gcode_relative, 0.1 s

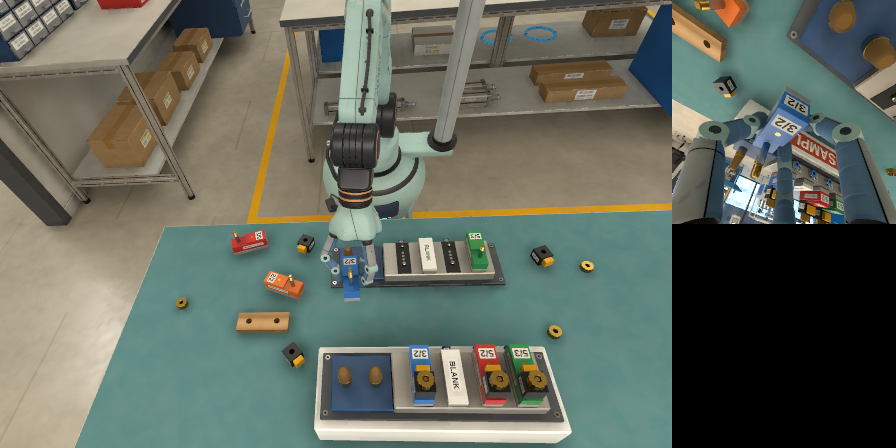R 443 -51 123, 42 -5 -91, -4 100 -7, 34, tips 0 -29 147, 20 12 146, -19 12 146. Base. Camera 857 -22 758, -65 -8 -76, -3 100 -8

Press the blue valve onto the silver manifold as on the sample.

G91 G1 X-17.3 Y18.9 Z-1.2 A1.1 B0.9 C-0.3 S18.4
